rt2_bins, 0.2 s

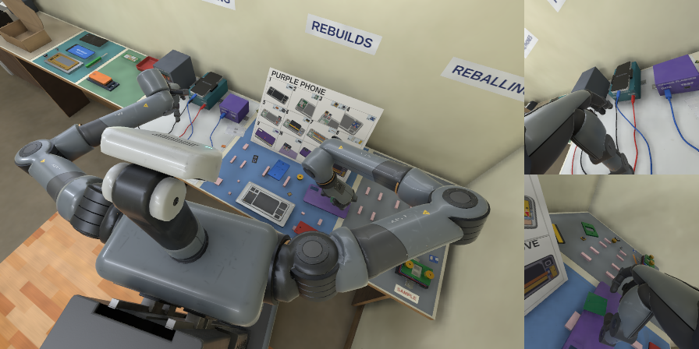R 417 -297 38, 6 1 -100, -17 -98 -2, 22, tips 17 20 108, 26 73 109, 6 44 75, -13 40 67. L 580 360 142, -1 0 -100, -93 -37 1, 96, tips 17 13 122, 29 -106 123, 6 -107 125, -18 -107 121. Base. Camera -36 -150 843, 51 14 -85, 28 -96 1

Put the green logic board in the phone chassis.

0 128 126 122 128 125 136 195 128 128 128 128 128 128 128 128 128 128 128 128 128 128 128 128 128 128 0 128 128 128 128 128 128 128 128 128 128 128 128 128 128 128
